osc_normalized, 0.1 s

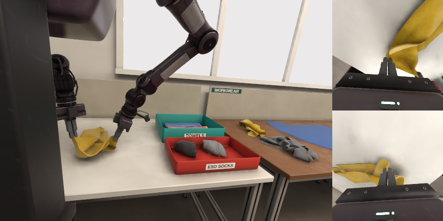R 315 -117 896, 10 40 -91, -98 -11 -15, 3. L 286 44 926, -7 -13 -99, 67 -74 5, 3. Base. Camera -341 -193 1191, 95 -21 -23, -20 -98 7

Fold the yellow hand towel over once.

[0.000, -0.001, 0.018, -0.037, -0.011, -0.024, 1.00, 0.008, 0.028, 0.003, -0.035, 0.005, 0.107, 1.00, 0.000, 0.000, 0.000]
